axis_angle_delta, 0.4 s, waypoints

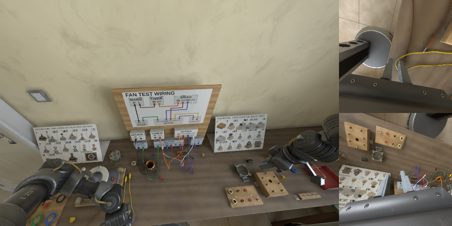R 325 -448 352, 17 11 -98, -48 88 1, 28. L 213 206 25, 0 0 -100, 100 4 0, 16. Base. Camera 134 -6 864, 74 -6 -67, -7 -100 0

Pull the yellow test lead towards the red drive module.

right position: 0.0 0.0 0.0
left position: 0.0 0.0 -0.9; rotation: 0.00 -0.75 -0.67 0.4
base: 0.0 0.0 0.0
